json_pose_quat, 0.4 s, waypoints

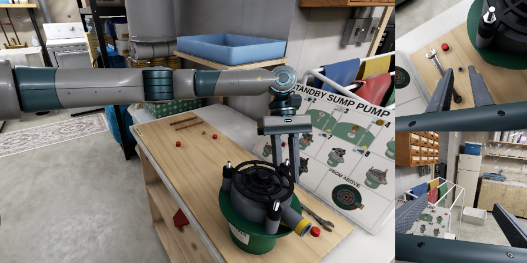R 520 -381 537, 98 19 -7, 18 -98 -3, 128. L 710 -59 106, -23 -47 -85, -91 42 1, 30. Base. Camera 298 -293 491, 44 74 -50, 86 -52 -1
{"right": {"position": [0.520, -0.381, 0.537], "rotation": [0.075, -0.730, -0.057, -0.677], "gripper": 0.128}, "left": {"position": [0.710, -0.059, 0.106], "rotation": [0.230, 0.517, -0.812, 0.144], "gripper": 0.030}, "base": [0.000, 0.000, 0.000]}

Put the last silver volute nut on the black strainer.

{"right": {"position": [0.520, -0.382, 0.537]}, "left": {"position": [0.701, -0.088, 0.030], "rotation": [0.243, 0.613, -0.723, 0.204]}}
